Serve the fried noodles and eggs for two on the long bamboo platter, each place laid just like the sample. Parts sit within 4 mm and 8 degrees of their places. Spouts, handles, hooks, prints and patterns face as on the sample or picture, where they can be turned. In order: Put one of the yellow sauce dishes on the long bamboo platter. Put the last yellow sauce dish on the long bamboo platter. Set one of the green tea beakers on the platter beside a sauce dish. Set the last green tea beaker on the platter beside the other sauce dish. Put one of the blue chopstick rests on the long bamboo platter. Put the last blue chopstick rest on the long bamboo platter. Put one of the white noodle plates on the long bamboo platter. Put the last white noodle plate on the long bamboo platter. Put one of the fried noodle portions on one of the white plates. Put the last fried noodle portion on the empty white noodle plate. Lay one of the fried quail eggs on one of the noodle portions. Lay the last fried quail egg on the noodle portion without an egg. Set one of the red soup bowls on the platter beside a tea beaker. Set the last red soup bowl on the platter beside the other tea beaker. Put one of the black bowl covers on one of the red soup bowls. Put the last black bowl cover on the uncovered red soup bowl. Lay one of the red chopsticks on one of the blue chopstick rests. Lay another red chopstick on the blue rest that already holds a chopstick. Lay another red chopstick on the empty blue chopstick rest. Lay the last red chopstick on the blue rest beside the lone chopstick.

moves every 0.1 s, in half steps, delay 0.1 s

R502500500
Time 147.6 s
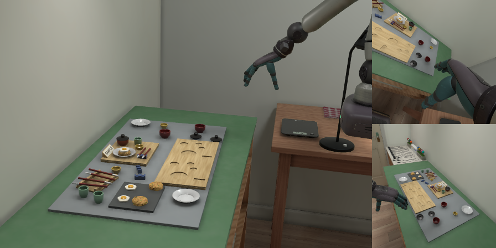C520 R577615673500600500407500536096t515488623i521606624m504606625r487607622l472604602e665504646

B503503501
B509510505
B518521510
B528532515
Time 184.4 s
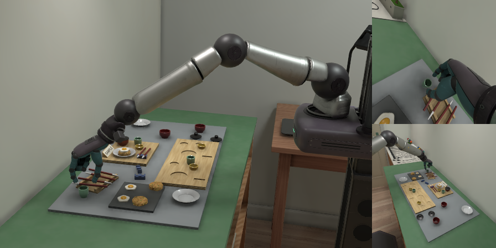C520 R429659553492600498402492480024t515519625i515574626m506544574r490540566l478540559e535566581

hold
hold
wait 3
R504498503
hold
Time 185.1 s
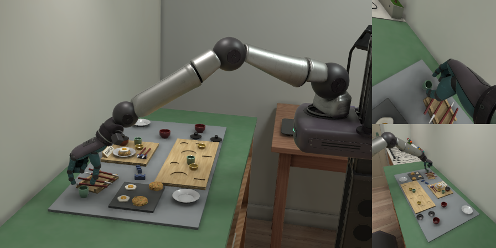C520 R428659553491600498402491480024t515519625i515574626m506544574r490540566l478540559e535567581

R504496503
R504496503
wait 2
R504514503
R504530503
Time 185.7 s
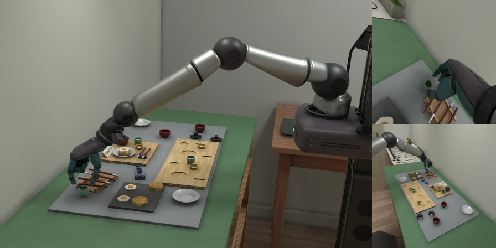C520 R428659553491600498402491480024t515519625i515574626m506544574r490540566l478540559e535567581

R504540503
R502536502
R502524500
hold
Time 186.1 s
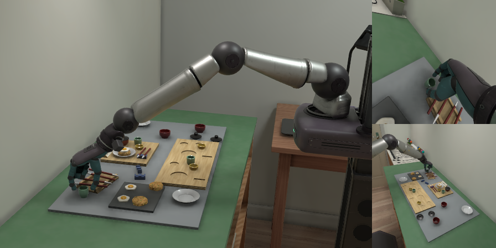C520 R428665553491600498402491480024t515519625i515574626m506544574r490540566l478540559e534571581

hold
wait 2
Rt500506500i500493500
hold
Rt500506500i500492500
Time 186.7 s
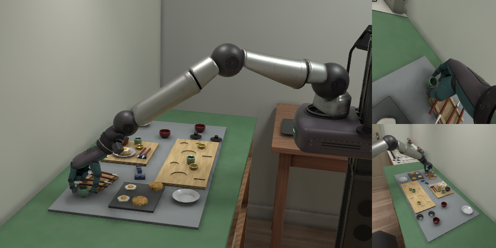C520 R428666553491600498402491480017t515524625i515569626m506544574r490540566l478540559e534572581

Rt500505500i500492500
Rt500501499i500497499
R504498503t501505499i501494498m500500499r500500499
Rt501510498i502490497m500500497r500500497l501500498
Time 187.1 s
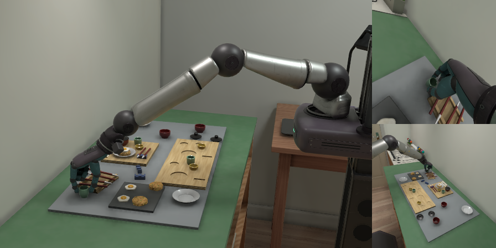C520 R428666553491600498402491480015t515524625i515565626m506544575r490540566l478540559e534572581

Rt501511498i501491498
R504488503m500500497r500500497l501500497
R507470505m500500497r500500497
R518454522500502500500m500500497r500500497l501500498
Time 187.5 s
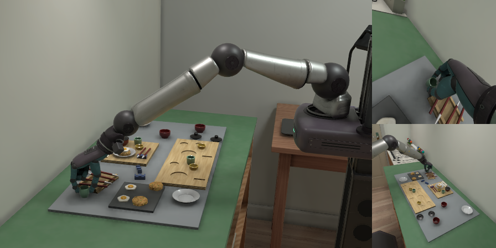C520 R428665553491600498402491480014t515526625i515565626m507544571r490540563l479540557e534571581

R541446544m500500497r500500497l500500498
R564452571500504500500
R583468593m500500497r500501497l500500498
R593482603500504500500
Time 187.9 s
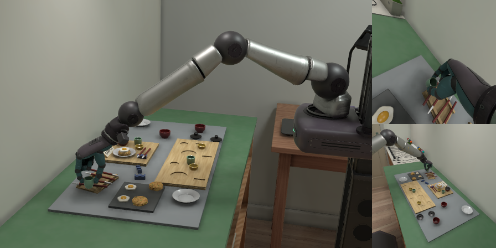C520 R434658560491600498402491482014t515526625i515565626m507544568r490540560l479540554e538556586

R598494610500504498500m500500497r500501498l500501498
R600498610500504498500
R600498610500504498500m500501498r500501499
R600498610500504500500m500501498l500501499
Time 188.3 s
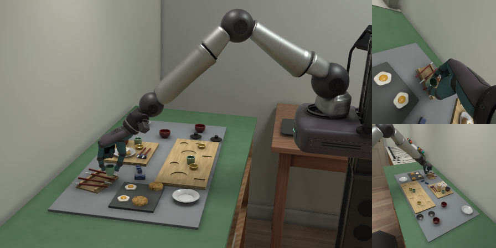C520 R449657576491600499402491484014t515526625i515565626m507544564r490541557l478541552e543544597

R600498610500504500500
R600498610500504500500r499501499l500501499
R598498610500504500500
R598498610500504498500
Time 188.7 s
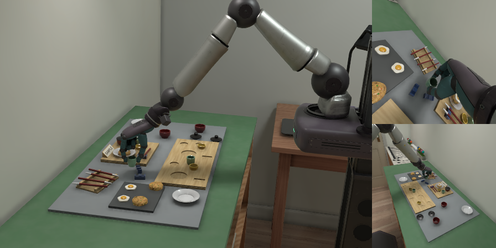C520 R464657594491600499401491486014t515526625i515565626m507545563r490542556l478542551e549537611

R598498610500504498500
R600498608498504500500
R600498610498504500500
R600498610500504500500
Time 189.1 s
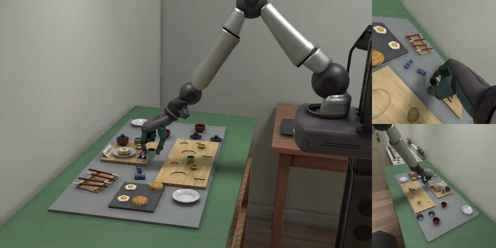C520 R479657611491600499401491489014t515526625i515565626m507545563r490542556l478542551e558532626

R598498610500504500500
R598498608500504500500
R600500608500506500500
R598500610
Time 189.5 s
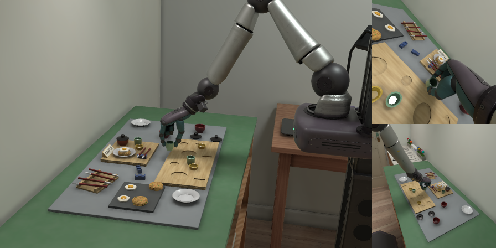C520 R494657628491600500401491491014t515526625i515565626m507545563r490542556l478542551e570531642

R598500610500504500500
R595500605498504500500
R591502600498504500500
R578508584
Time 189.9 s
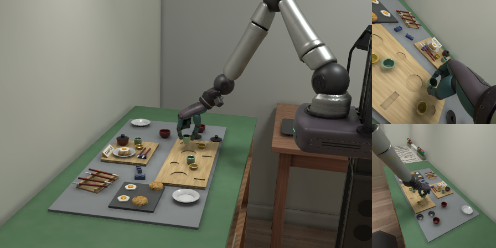C520 R509657645491600500401491493014t515526625i515565626m507545563r490542556l478542551e588532657

R558520562500502500500
R536524537
R517520517e502512511
Re494502501
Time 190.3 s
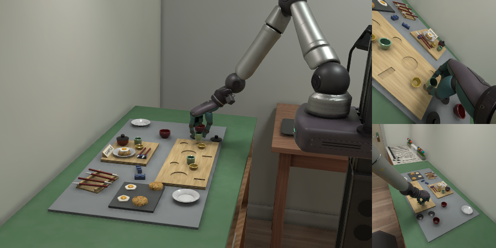C520 R518660655491600499401491494014t515526625i515565626m507545563r490542556l478542551e597537665

hold
hold
hold
hold
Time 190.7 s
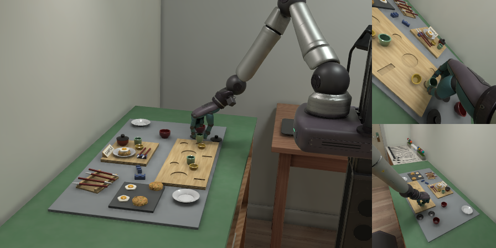C520 R518661655491600499401491494014t515526625i515565626m507545563r490542556l478542551e596537664

hold
hold
R501498496
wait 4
R502504498
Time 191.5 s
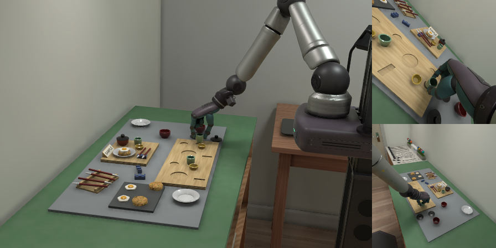C520 R518661655491600499401491494014t515526625i515565626m507545563r490542556l478542551e595536664

R500508498502502500500
R498514498
R498514498
R500512498
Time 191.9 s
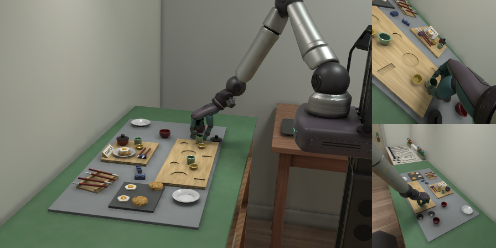C520 R518663655491600500401491495014t515526625i515565626m507545563r490542556l478542551e592536663

R502508500
hold
hold
hold
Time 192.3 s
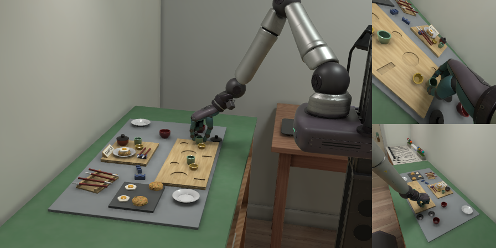C520 R518664655491600500401491495014t515526625i515565626m507545563r490542556l478542551e591537663

hold
Rt500505499i501495499
Rt500501500i500499500
Rt500498500i500502500
Rt500496500i500504500
Rt500490499i500512499m500500502r500499502l500499501
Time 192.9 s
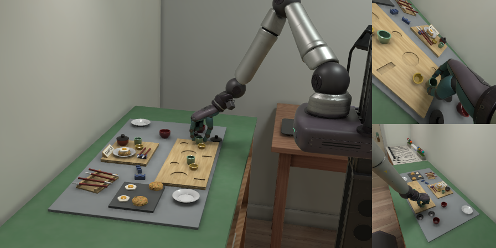C520 R518664655491600500401491495020t515522625i515569626m507545563r490542556l478542551e591537663

Rt500492500i500510500m500499506r501497503l501498505
Rt500496500i500506500r500499506l500499503
Ri500501500m499500506r500499504l501498503
R501488496500498500500t500501500m499500506r500500503l501498503
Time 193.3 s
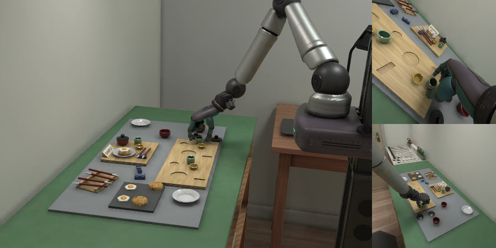C520 R518664655491600500401491495029t514516625i515577626m507544569r490540561l478540555e591537663

R497470493500494500500r500500502
R482454474500480500500r500500502
R462448452502460500500m500500501r500500502l500500502
R440454430506440501500i500499500r500500502e591626600
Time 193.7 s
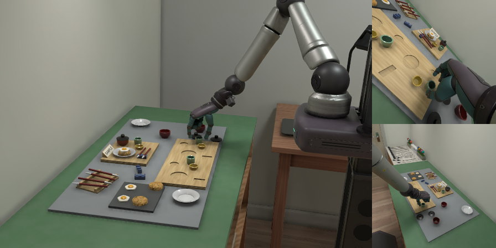C520 R516659651492600499401492486029t514517625i515577626m506544573r490540564l479538558e598538666

R422466418508424503500r500500502e563680609
R411476410507414505500l500501501
R406486401505406505500
R405492395505404505500
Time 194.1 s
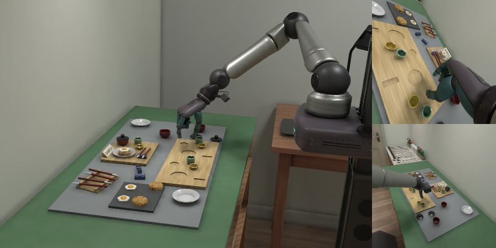C520 R502655638491600500416492446028t514517625i515577626m506544574r490540566l478539559e603566681

R408496392507404505500
R408498392507404505500
R408498392507404505500
R408498392509404506500
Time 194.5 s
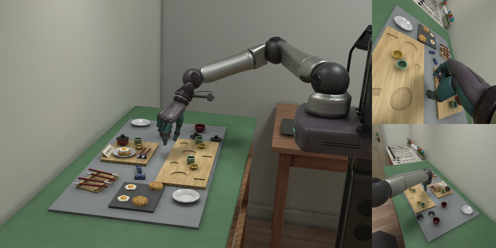C520 R487654622489599498454493411028t514517625i515577626m506544574r490540566l478539560e583586679

R406498391509404506500
R410504394509406506500e331544377
R413516399509410506500e345542361
R429530414507424505500
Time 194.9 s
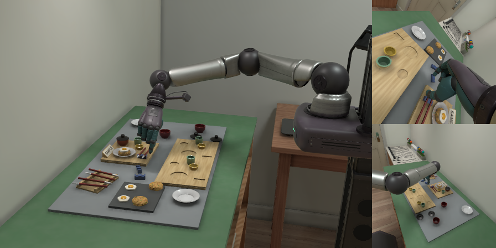C520 R472655605487599497504497400028t514517625i515577626m506544574r490540566l478539560e557593662

R450544438506446503500
R472542464504470503500
hold
hold
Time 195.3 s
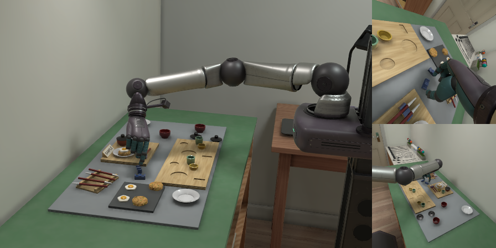C520 R466661597487599496527500404028t514517625i515577626m506544574r490540566l478539560e546597648

R502504500
hold
hold
R502498500
hold
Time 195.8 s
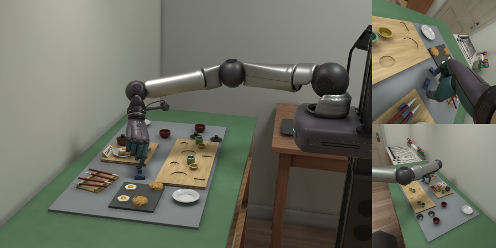C520 R466662597487599496527500404028t514517625i515577626m506544574r490540566l478539560e546598648

hold
hold
R502496502
R502496502500498500500
hold
R502498500
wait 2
R502514500
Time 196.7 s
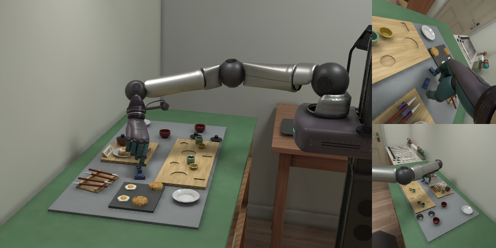C520 R465662598487599496528500404028t514517625i515577626m506544574r490540566l478539560e545597647

R500526500
R500534498
R500530500
R502520500
